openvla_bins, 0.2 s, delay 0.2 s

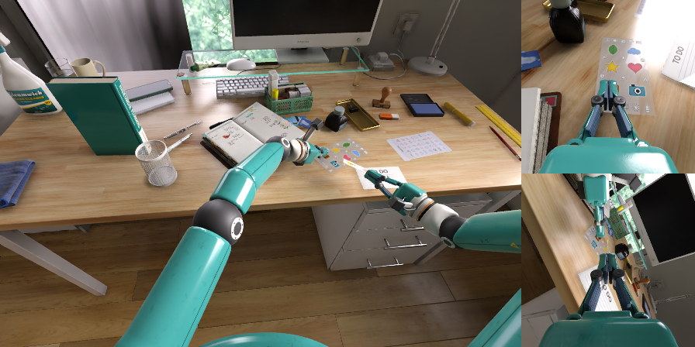R 316 6 701, -54 -55 64, 34 -84 -43, 0. L 209 -73 830, 71 -3 70, 56 63 -54, 0. Camera 603, 0 -65 -76

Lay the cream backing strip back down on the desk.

121 143 126 149 139 114 0 128 128 128 128 128 128 2
